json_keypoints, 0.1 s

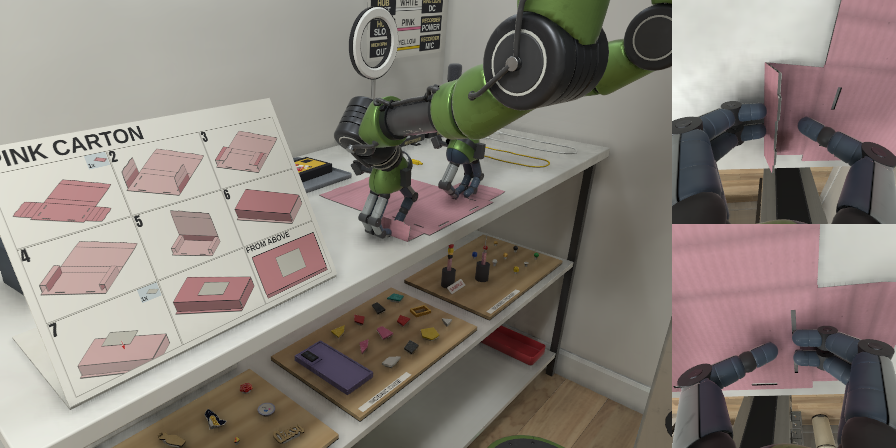R 403 -177 -2, 1 3 -100, -6 -100 -3, 14, tips 0 -14 125, 12 16 127, -12 16 127. L 416 55 1, 0 -9 -100, -7 -99 9, 30, tips 0 22 129, 12 -25 130, -12 -25 130. Base. Camera -122 840 429, 60 -69 -40, -76 -65 0
{"right": {"points": [401.6, -181.1, 118.0, 403.8, -160.3, -1.3, 401.8, -193.8, -2.5], "thumb": [0.0, -14.5, 125.0], "index": [11.5, 16.3, 126.7], "middle": [-11.5, 16.1, 126.5]}, "left": {"points": [415.6, 66.0, 120.6, 413.9, 30.1, 3.4, 417.2, 79.7, -1.2], "thumb": [0.0, 22.4, 129.0], "index": [11.5, -24.6, 130.2], "middle": [-11.5, -24.6, 130.1]}, "base": [0.0, 0.0, 0.000]}

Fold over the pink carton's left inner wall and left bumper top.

{"right": {"points": [400.2, -180.5, 107.4, 401.7, -154.2, -11.7, 399.1, -197.4, -13.4], "thumb": [0.0, -21.2, 129.7], "index": [11.5, 19.1, 130.5], "middle": [-11.5, 19.0, 130.3]}, "left": {"points": [416.2, 64.4, 117.5, 414.4, 31.5, 0.2, 417.2, 74.3, -4.0], "thumb": [0.0, 18.7, 127.2], "index": [11.5, -21.3, 129.5], "middle": [-11.5, -21.3, 129.4]}, "base": [-0.1, -0.1, 0.000]}
